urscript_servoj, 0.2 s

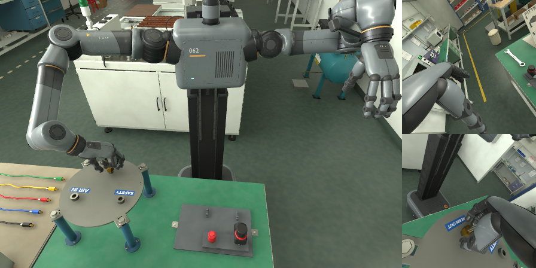R joints 65 97 -94 89 -38 76 56, 425 -380 185, 0 1 -100, -34 94 1, 37, tips 17 20 124, 26 74 124, 6 74 124, -13 40 66. L joints 19 92 14 125 86 -87 40, 499 340 471, 0 0 -100, -100 0 0, 96, tips 17 13 122, 29 -106 123, 6 -107 125, -18 -107 121. Torso joints 717. Base. Camera 989 -85 802, -76 3 -65, 5 100 -1
servoj([1.1260, 1.6870, -1.6492, 1.5473, -0.6687, 1.3257, 0.9730]) # right
rq_move(156) # right
set_thumb([0.017, 0.020, 0.124]) # right
set_index([0.026, 0.074, 0.124]) # right
set_middle([0.006, 0.074, 0.124]) # right
set_ring([-0.013, 0.040, 0.066]) # right
servoj([0.3381, 1.5973, 0.2428, 2.1759, 1.5089, -1.5187, 0.7041]) # left
rq_move(0) # left
set_thumb([0.017, 0.013, 0.122]) # left
set_index([0.029, -0.106, 0.123]) # left
set_middle([0.006, -0.107, 0.125]) # left
set_ring([-0.018, -0.107, 0.121]) # left
set_torso([0.717])
set_base([0.000, 0.000, 0.0000])

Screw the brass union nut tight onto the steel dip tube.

servoj([1.1958, 1.5549, -1.6475, 1.4438, -0.8433, 1.5651, 0.7101]) # right
set_middle([0.006, 0.073, 0.124]) # right
servoj([0.3397, 1.5982, 0.2436, 2.1746, 1.5114, -1.5205, 0.7035]) # left
set_base([0.000, 0.000, -0.0002])
